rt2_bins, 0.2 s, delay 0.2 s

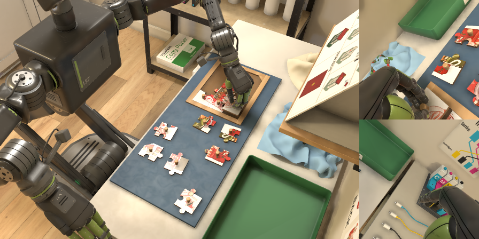R 441 -448 227, 0 0 -100, 100 0 0, 96, tips 15 -12 123, 21 106 124, 4 106 125, -13 107 122, -28 104 102. L 524 199 58, 2 -3 -100, -93 37 -3, 5, tips 15 -35 124, 24 -56 125, 7 -55 126, -10 -41 63, -22 -40 57. Base. Camera 792 -642 1010, -32 55 -77, 86 50 0

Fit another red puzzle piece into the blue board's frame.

0 128 128 128 128 128 128 0 128 128 128 128 128 128 128 128 128 128 128 128 128 128 128 128 128 127 128 128 128 255 128 128 128 128 128 128 128 128 128 128 128 128 128 128 128 128 128 128
